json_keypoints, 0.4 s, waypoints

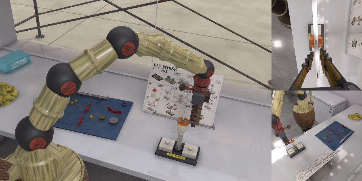R 548 -479 225, 0 0 -100, 100 4 0, 25. Base. Camera -560 -587 1094, 78 29 -55, 37 -93 4
{"arm": {"points": [547.6, -479.1, 345.1, 525.1, -480.1, 225.1, 570.4, -478.1, 225.1]}, "base": [0.0, 0.0, 0.000]}

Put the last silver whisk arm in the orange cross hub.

{"arm": {"points": [562.1, -437.5, 391.7, 538.2, -438.6, 271.6, 586.5, -436.3, 271.8]}, "base": [0.0, -0.1, 0.000]}
